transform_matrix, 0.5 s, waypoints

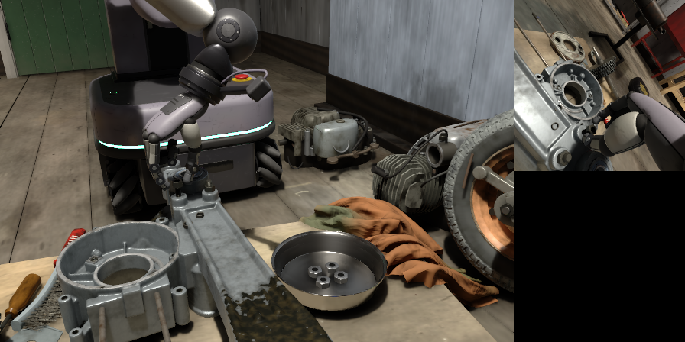R 536 -100 221, 0 0 -100, 12 -99 0, 9, tips 13 24 104, 13 55 105, 5 36 62, -8 34 55. Camera 1096 -178 465, -87 30 -39, 34 94 -4
matrix: 0.993 0.118 0.005 0.536 0.118 -0.993 0.004 -0.100 0.005 -0.003 -1.000 0.221; gripper: 0.009; thumb: 0.013 0.024 0.104; index: 0.013 0.055 0.105; middle: 0.005 0.036 0.062; ring: -0.008 0.034 0.055

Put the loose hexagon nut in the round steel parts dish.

matrix: 0.998 -0.061 0.001 0.535 -0.061 -0.998 0.004 -0.099 0.001 -0.004 -1.000 0.221; gripper: 0.008; thumb: 0.012 0.026 0.104; index: 0.013 0.053 0.105; ring: -0.008 0.034 0.054
